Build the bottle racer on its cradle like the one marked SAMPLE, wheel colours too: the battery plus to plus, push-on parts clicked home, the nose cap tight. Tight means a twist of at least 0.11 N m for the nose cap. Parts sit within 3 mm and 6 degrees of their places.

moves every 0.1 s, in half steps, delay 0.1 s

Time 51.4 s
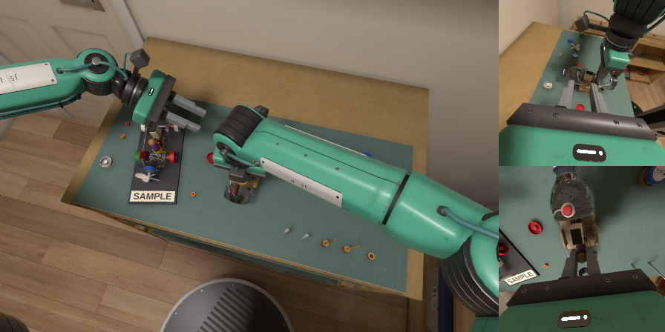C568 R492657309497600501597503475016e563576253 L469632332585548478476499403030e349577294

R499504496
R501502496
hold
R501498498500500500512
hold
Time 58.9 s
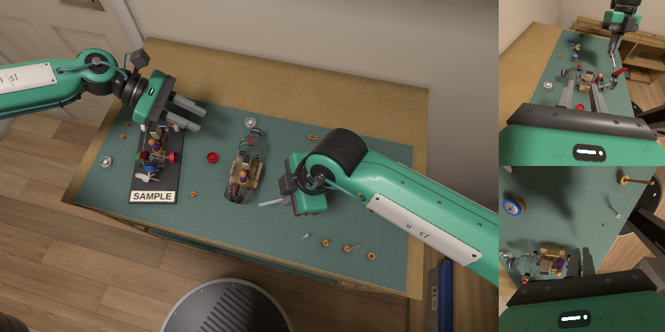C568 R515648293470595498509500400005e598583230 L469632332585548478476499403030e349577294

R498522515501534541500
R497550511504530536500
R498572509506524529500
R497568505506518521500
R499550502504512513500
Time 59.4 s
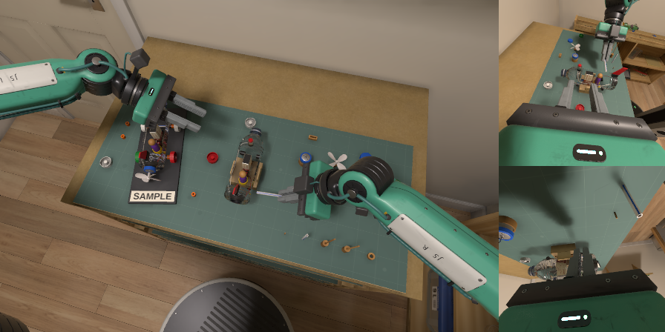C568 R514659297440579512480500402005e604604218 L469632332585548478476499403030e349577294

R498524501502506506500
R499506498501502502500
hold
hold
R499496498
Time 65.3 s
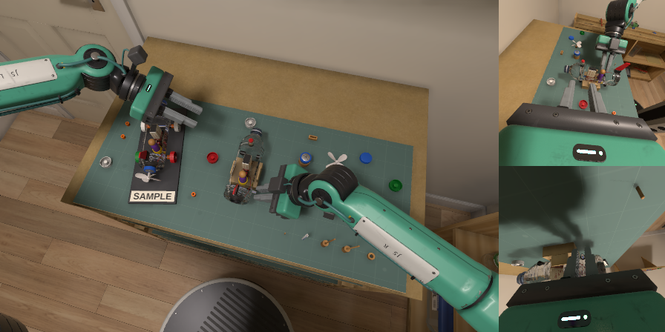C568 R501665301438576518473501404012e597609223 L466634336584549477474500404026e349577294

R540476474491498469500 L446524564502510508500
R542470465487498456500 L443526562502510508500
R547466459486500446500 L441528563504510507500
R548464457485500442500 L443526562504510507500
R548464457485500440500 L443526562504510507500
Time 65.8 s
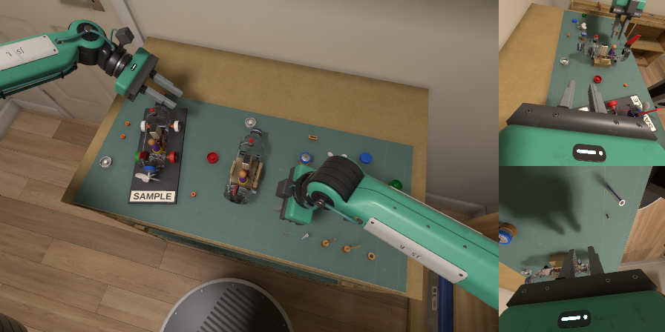C568 R512659294464593511474501404024e600590227 L452641352579554470465500406026e354580299

R550464456482500439500 L444528564505510509500
R550464456482500439500e447410547 L444530564505510509500e545514541
R548462457483500440500 L445532562504510507500
R548462457484500438500 L445542562504510507500
R548462457484500438500 L448552557504510507500
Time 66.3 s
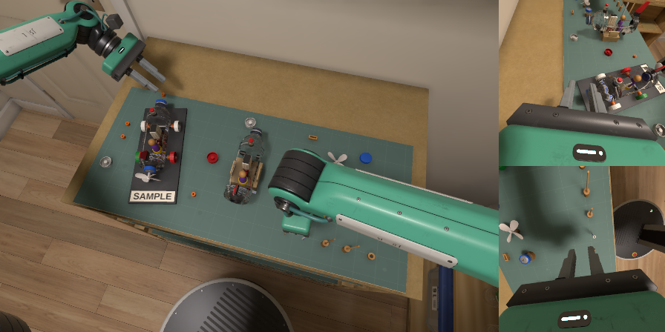C568 R525649283518598496474501403024e589566238 L436649371572560465456500410026e364584308

R546464458483500440500 L463544544504508505500
R544466458484500444500 L477530528504504505500
R534472467487500456500e438458524 L489514512
R522480477492500471500e441458519 L496502499501500502500
R511490487496500485500e465474510
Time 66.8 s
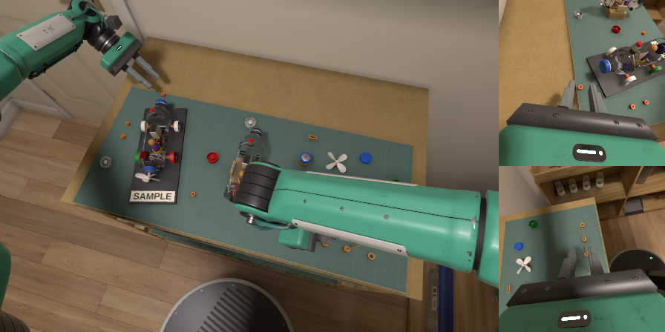C568 R536640273564575484474501403024e573552246 L427660382567564462451500413026e376590315

hold
R501500498500500500500
hold
hold
hold
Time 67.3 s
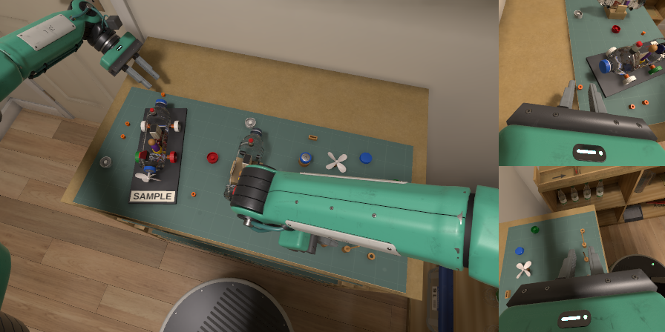C568 R538639272568571482474501403024e569549247 L427660381567564462451500413026e376590315

R499498496
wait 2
R503508495 L505506494
R507518494 L508516491
R513530494 L514528490
R517538495 L518534489
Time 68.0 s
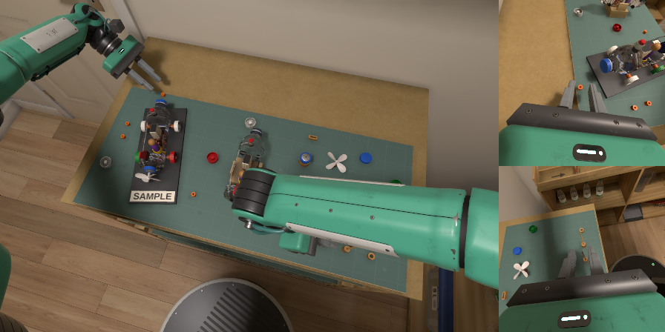C568 R538641272568571482474500403024e569550247 L427662381567564462451500413026e376591315

R515536494 L516532489
R511526495 L511524488
R507514496 L508514491
R503508495 L505506494
hold
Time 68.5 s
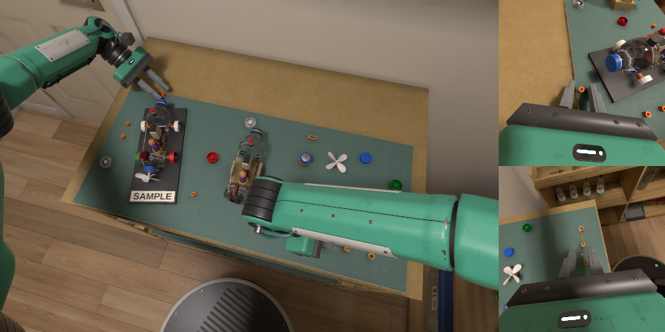C568 R541650271569571482474501403024e571555248 L431670379567564462451500413026e378595316

hold
R501498498500500500476 L499496496500502500474
hold
hold
hold
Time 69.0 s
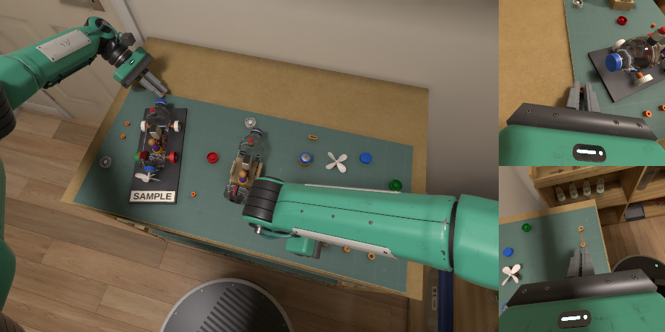C568 R541650271568571482474500403002e571555248 L431670379566564461450500413009e379595316

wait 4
R501498498 L503496495
hold
hold
hold
R501490498 L501488498
R501480498 L501476496500502500500
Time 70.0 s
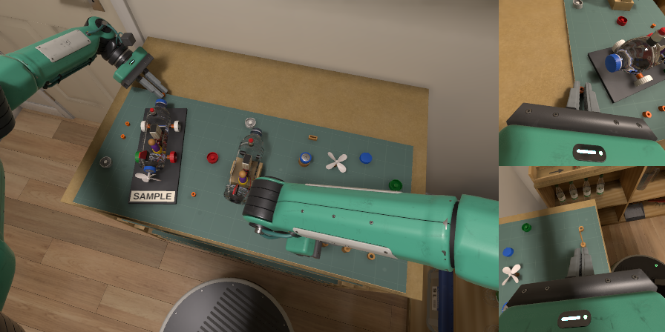C568 R541650271568571482474500403002e571555248 L431670379566564462450500413009e379595316

R501466496 L506452486504512505500
R499456498 L514432475509524510500
R500452500502500506500 L519424463513536515500
R497454503504500513500 L525430455516546518500
R491458511508500527500 L528452454520550519500
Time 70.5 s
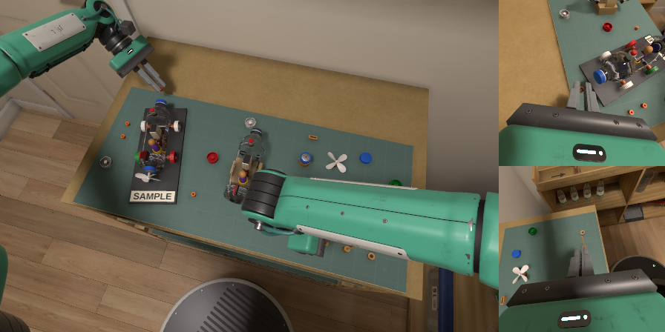C568 R541641271567572483475500403002e573549245 L433657374555571455436501423009e374587315

R485466519511500538500 L528474454522550519500
R482480524513500546500 L527488455523550514500
R478500525513500551500 L527494455524550512500e506482505
R479522527513502552500 L527498455524550510500
R479540527516502554500 L528498454526550509500
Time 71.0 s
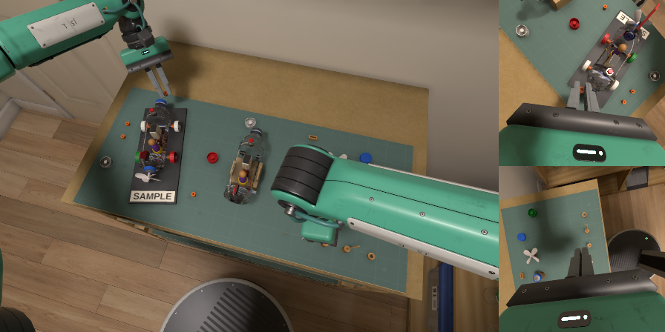C568 R538634276542590490475501403002e589548235 L440650364523585454410501457009e374580315

R479550527516500554500e562572461 L528500452526550505500
R478552525515500552500 L526500453528550502500
R478554525515500552500 L526504453527550499500
R476556526515500552500 L528510454526550497500
R476556526515500552500 L528512454526548495500
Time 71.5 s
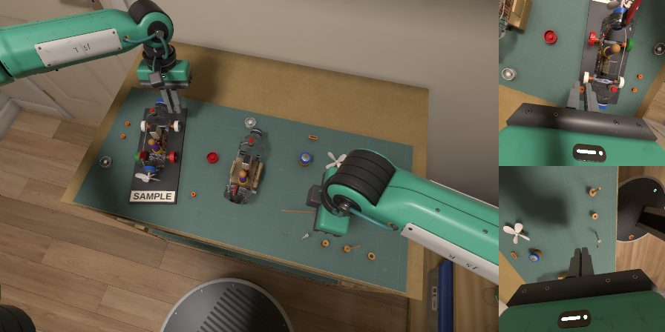C568 R531647285489599504474501404002e605568224 L448651351499597475400501508009e372578314

R476554526516500554500 L527512455527548492500
R478552525514500554500 L527512455526550488500
R480550525514500550500 L526512453523550487500
R485542519511502538500 L526512453523550485500
R489528512508502527500 L527512455522550481500
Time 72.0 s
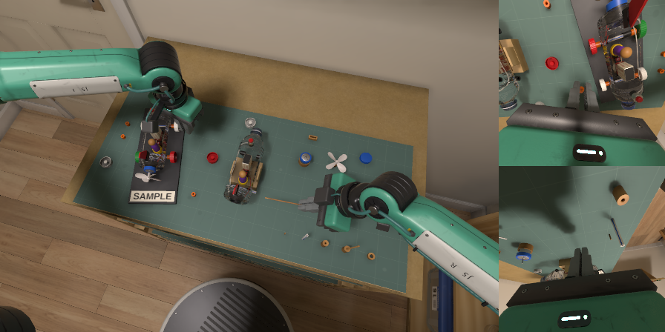C568 R526661292447584514474500404002e611597212 L455655340500600498413501549009e368579312

R493512504504500513500 L527512455519550480500
L527512455517550479500
L528512452516550477500
L528512454514550475500
L528512454511550474500
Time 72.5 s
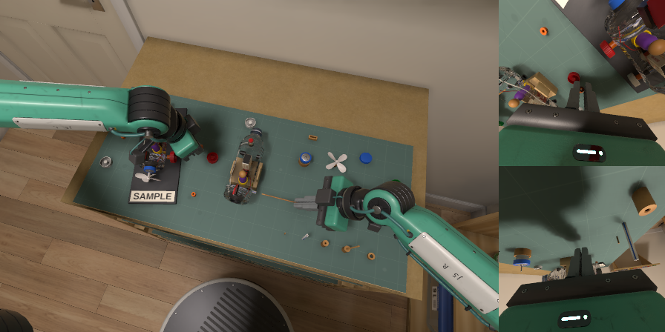C568 R524666295434573518473500404002e610606208 L463659327523596513450501586009e362580306

L527512455509548474500
L527510455505548474500
L528510452502550472500
L526512453500550473500e500502500
L527512457499548473500e507500508
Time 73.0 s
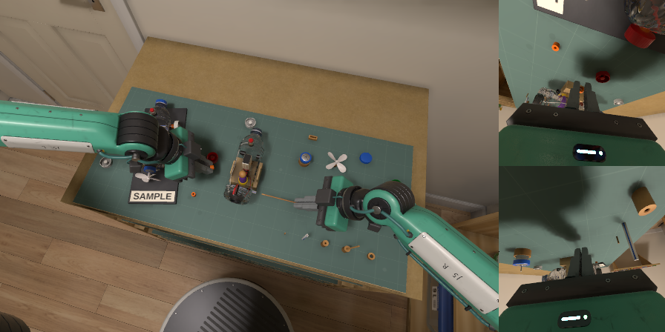C568 R524666295434573518473500404002e610605208 L471663315550586502495501600009e357581302

L522508467500538477500
L514504475500528485500
L506502486500514494500
L504498493499504498500
L501498496
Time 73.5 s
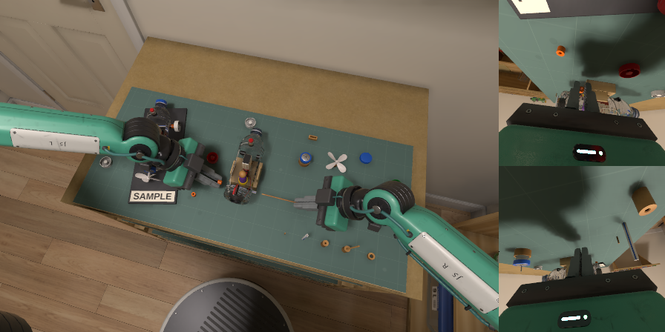C568 R524666295434573518473500404002e610606208 L475665308562577484525500597009e358582303

hold
hold
R498498499 L503498497
R493498498 L508498493501502502500
R489498499502500501500 L514498492
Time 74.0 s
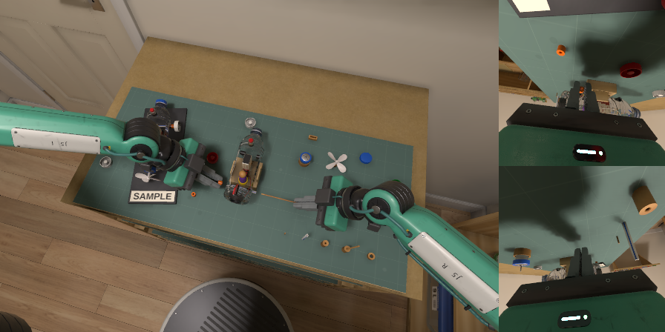C568 R524666295434573518473500404002e610606209 L476665307562577484525500597009e358582303

R487498499 L519498493
R489498499 L517498493500502500500
R491498498 L513498494
R493498498
R494498500 L505498494
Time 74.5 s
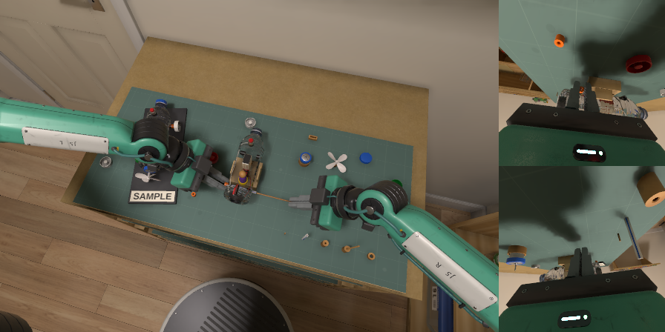C568 R521666295434573519473501404002e609606210 L480665306561577483527500596009e362583306

R494498500
R494498500 L501498498
R493498498
R493498498
R494498500
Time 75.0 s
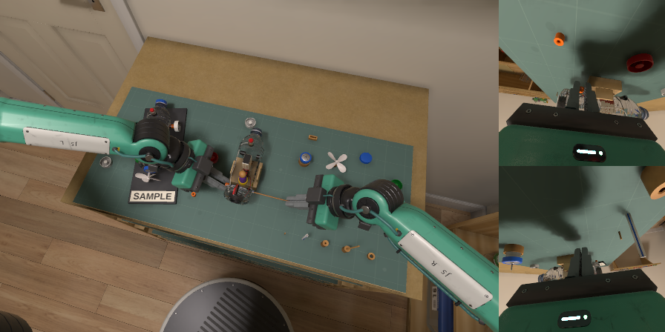C568 R519666296434573519473501404002e608606211 L480665306561577483527500596009e362583307

R494498500e496494509
R496498499
hold
R499498498
hold
hold
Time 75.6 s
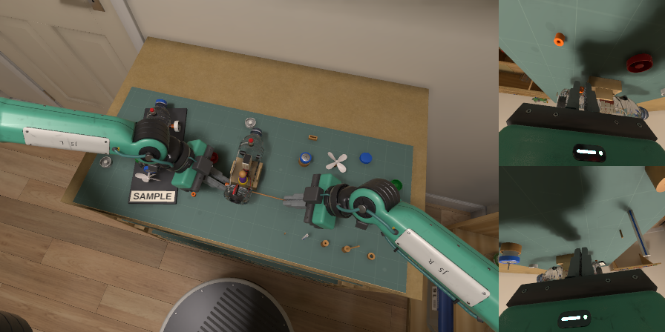C568 R518666296434573519473501404002e608605212 L480665306561577483527500596009e362583307

hold
hold
R497498497
R495498497
R492498500
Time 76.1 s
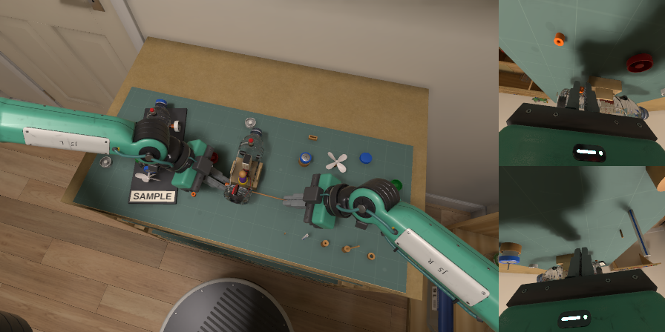C568 R518666296434573519473501404002e608605213 L480665306561577483527500596009e362583307

R490498501
R490498501
R490498501
R490498501
R489498499
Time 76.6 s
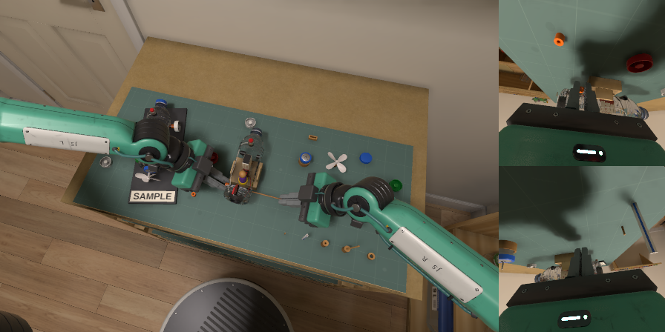C568 R515666297434573519473501404002e606605214 L480665306561577483527500596009e362583307

R489498499
R490498501
R492498500
R492496500
R489496499
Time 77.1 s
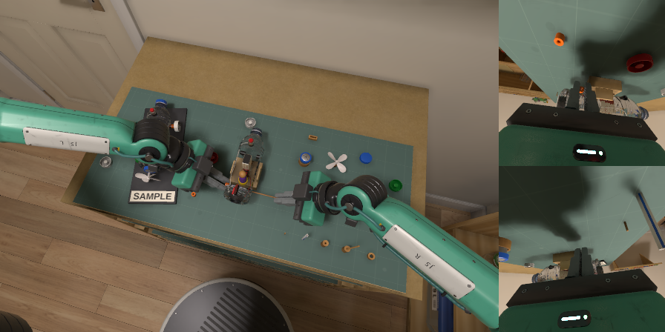C568 R512666298434573519473501404002e605606216 L480665306561577483527500596009e362583307

R487498499
R490498501
R492498500
R490498501500502500500
R489498499
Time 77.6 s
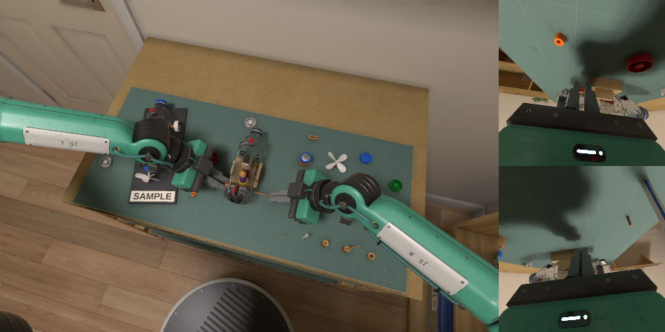C568 R509666299434573519473501404002e603606218 L480665306561577483527500596009e362583307

R489498499500500500500
R489498499
R490498501
R490498501
R492498500
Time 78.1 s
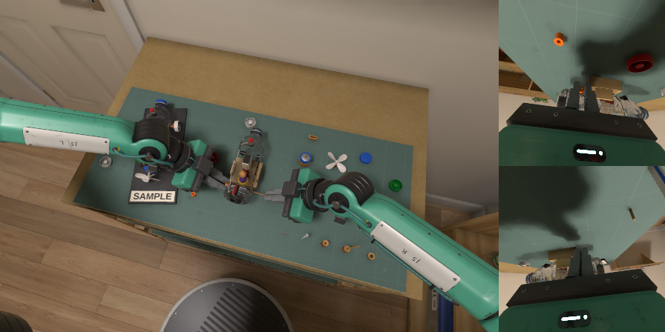C568 R506666300434573519473501404002e602606220 L480665306561577483527500596009e362583307

R491498498
R489498499
R490498501
R490498501
R490498501
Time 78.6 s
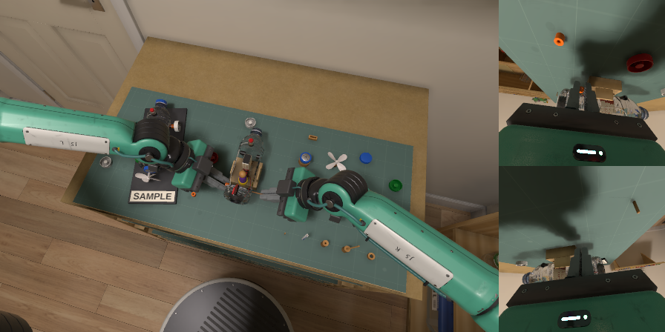C568 R504666300434573519473501404002e600606222 L480665306561577483527500596009e362583307

R490498501
R492498500
R492498500
R492498500
R493498498
